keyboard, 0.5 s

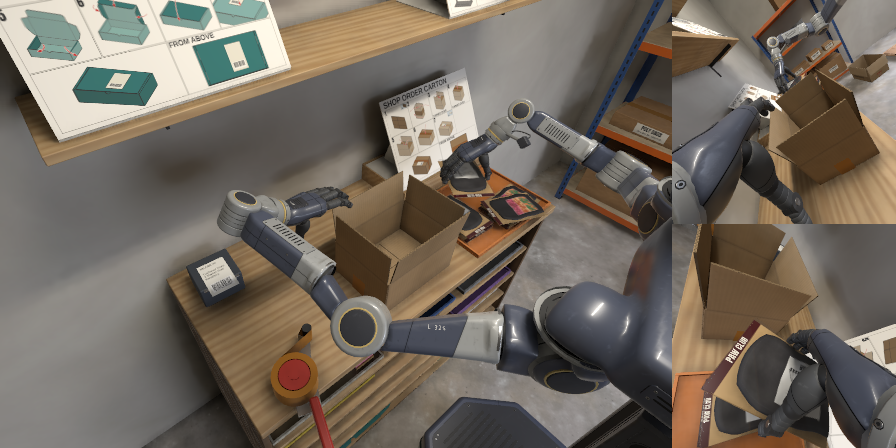R 393 741 944, -1 100 -6, -99 -2 -10, 96, tips 15 -19 119, 22 114 120, 4 112 122, -12 112 119, -28 104 102. L -28 649 636, 29 93 23, -72 37 -58, 96, tips 15 36 106, 21 -129 107, 4 -130 108, -12 -131 104, -31 -125 83. Base. Camera 932, 0 70 71, 100 0 0

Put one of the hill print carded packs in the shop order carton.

R> a54 r73 s29 k2 e30 l5
